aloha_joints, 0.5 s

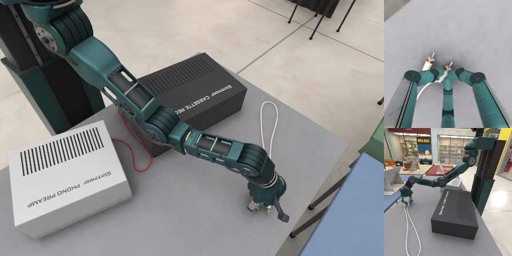R joints -10 48 59 11 -67 163, 673 122 815, 1 0 -100, -90 -44 0, 5, tips 0 -17 152, 7 4 149, -7 4 149. Torso joints 575. Base. Camera 668 -259 1563, -35 50 -79, 78 63 6
[-0.170, 0.831, 1.022, 0.197, -1.178, 2.840, 0.03, 0.000, -0.017, 0.152, 0.007, 0.004, 0.149, -0.007, 0.004, 0.149, 0.575, 0.000, 0.000, 0.000]

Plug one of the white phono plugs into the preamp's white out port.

[-0.170, 0.845, 1.073, 0.192, -1.243, 2.854, 0.21, 0.000, 0.017, 0.129, -0.024, -0.013, 0.119, 0.024, -0.013, 0.119, 0.575, 0.000, 0.000, 0.000]
